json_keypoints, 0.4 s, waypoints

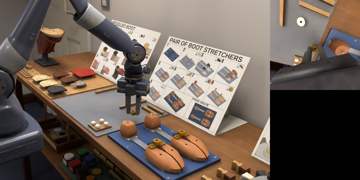R 476 -182 49, 0 0 -100, 54 -84 0, 25. Base. Camera -248 -1079 577, 59 72 -36, 78 -63 2
{"arm": {"points": [476.7, -182.0, 169.5, 464.4, -163.2, 49.5, 488.5, -200.7, 49.4]}, "base": [0.0, 0.0, 0.000]}

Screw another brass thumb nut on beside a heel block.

{"arm": {"points": [483.5, -208.9, 188.7, 473.6, -204.6, 68.7, 492.1, -213.3, 68.6]}}
